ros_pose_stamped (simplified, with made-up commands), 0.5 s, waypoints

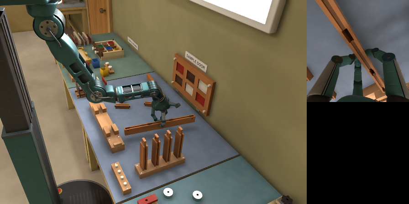R 546 -14 68, 0 -6 -100, -88 -47 3, 11, tips 0 -6 151, 26 15 152, -5 3 151. Base. Camera 128 -1001 939, 29 77 -57, 94 -33 4
pose: {position: {x: 0.5460, y: -0.0140, z: 0.0677}, orientation: {x: 0.856, y: -0.516, z: 0.016, w: 0.026}}
gripper: {position: 0.0111}
thumb: {thumb_x: 0.0000, thumb_y: -0.0057, thumb_z: 0.1505}
index: {index_x: 0.0255, index_y: 0.0147, index_z: 0.1522}
middle: {middle_x: -0.0055, middle_y: 0.0032, middle_z: 0.1515}
base: {forward: 0.0000, left: 0.0000, turn_left: 0.000}

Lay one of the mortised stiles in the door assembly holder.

pose: {position: {x: 0.5378, y: -0.0006, z: 0.0893}, orientation: {x: 0.946, y: -0.303, z: 0.070, w: 0.089}}
gripper: {position: 0.0207}
thumb: {thumb_x: 0.0000, thumb_y: 0.0168, thumb_z: 0.1340}
index: {index_x: -0.0093, index_y: -0.0052, index_z: 0.1303}
middle: {middle_x: 0.0245, middle_y: -0.0148, middle_z: 0.1236}
